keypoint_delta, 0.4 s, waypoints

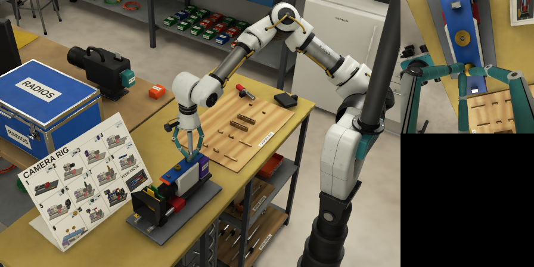R -32 1108 1210, 0 100 0, -15 0 99, 10, tips 0 -11 199, 2 9 198, -13 -2 199. Base. Camera 1300, 0 64 77, 100 -1 0

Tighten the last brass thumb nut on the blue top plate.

R499496505513500490486500509t500493500i515501502m498512501 B500500500
